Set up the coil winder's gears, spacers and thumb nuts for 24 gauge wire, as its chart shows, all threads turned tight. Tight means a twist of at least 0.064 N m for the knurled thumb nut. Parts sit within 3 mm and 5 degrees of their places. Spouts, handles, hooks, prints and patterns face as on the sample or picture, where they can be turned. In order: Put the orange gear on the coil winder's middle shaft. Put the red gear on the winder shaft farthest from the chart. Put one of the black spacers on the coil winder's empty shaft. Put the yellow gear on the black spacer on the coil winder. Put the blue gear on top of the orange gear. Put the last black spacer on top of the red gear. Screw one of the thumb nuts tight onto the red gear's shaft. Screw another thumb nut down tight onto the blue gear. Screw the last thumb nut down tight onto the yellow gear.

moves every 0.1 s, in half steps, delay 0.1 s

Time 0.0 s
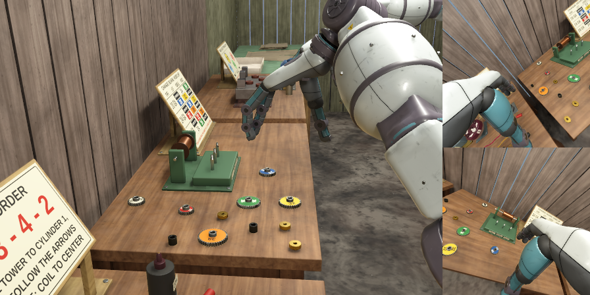C520 R573580611499600501406499533119t521486652i530630654m506630655e707534641 L530575467501600500594499467119t521514652i530370654m506370654e571576359

hold
Li499500500m500502500
Li497500500m500524498
Li494500500m500554482
Li493500499m502568454
Lm503550448
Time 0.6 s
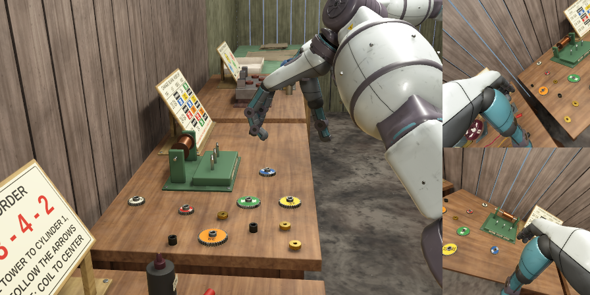C520 R573580611500600501406499533119t521486652i530630654m506630655e707534641 L530575467501600500594499467090t521514652i523372654m507434625e571576359

Lm502523461
hold
Lm500502492
Li499501500m500500494
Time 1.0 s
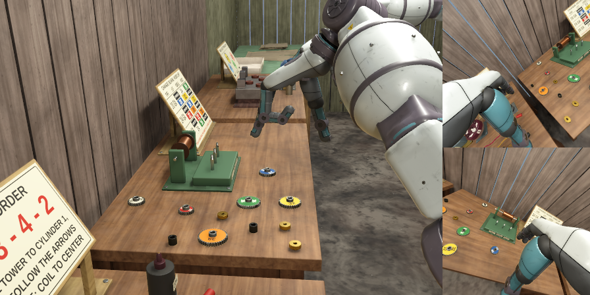C520 R573580611499600501406499533119t521486652i530630654m506630655e707534641 L530575467501600500594499467083t522514652i522375654m508446596e571576359

L497504503t500497501i499504500
L494508506500498500500t500493501i500507500
L486516515500496500500t500490501i500507499
L478526524501494502500t500489501i500507499
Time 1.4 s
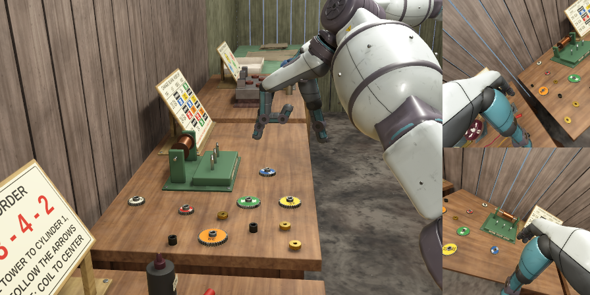C520 R573580611499600501406499533119t521486652i530630654m506630655e707534641 L528576468501600500595499468072t522507653i522384655m508445593e570576360

L469536533501494502500t500490500i500507499
L465544539500494500500t500490500i500508500
L460550545500492500500t500489500i500510497
L459554547501492502500t500490499i501511491e472504530
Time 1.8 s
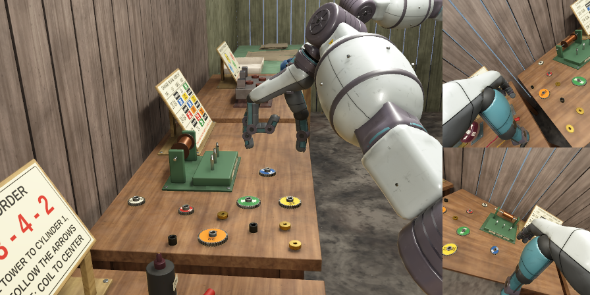C520 R573580611499600501406499533119t521486652i530630654m506630655e707534641 L521585476501600500596499473055t522495653i522394654m508445593e564577365

L459554547501492504500t500490494i502511486
L460556545499490503500t501489487i502509484
L460556545501490502500t502489483i501504491
L458556545501490504500i501503494
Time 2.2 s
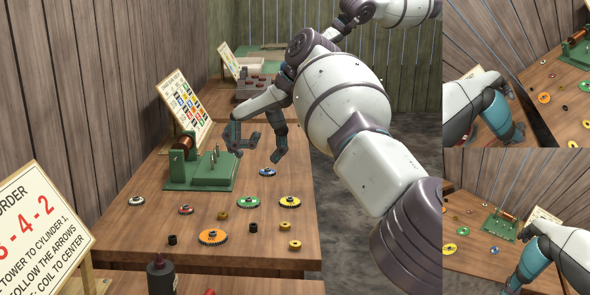C520 R573580611499600501406499533119t521486652i530630654m506630655e707534641 L512597486500600500598500480033t523480642i524407637m508445593e557579373

L459558543501490504500t501495491i501503498
L461560542501490502500t500497497i500499500e473512534
L463560542501490502500t500494498i501505498m500501498
L463560542501490504500t500501500i500501500m500501500
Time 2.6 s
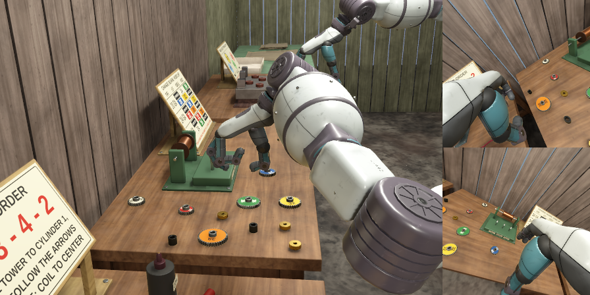C520 R573580611499600501406499533119t521486652i530630654m506630655e707534641 L504609495499600500599501487027t524474634i525409636m508445593e551582381

L463562540501490504500t500499499
L465564539501492502500t501493497i501507498m500500499
L466566537501492502500t500499500i500499500m500499500e477518539
L468568536501490502500i500499500e478520537
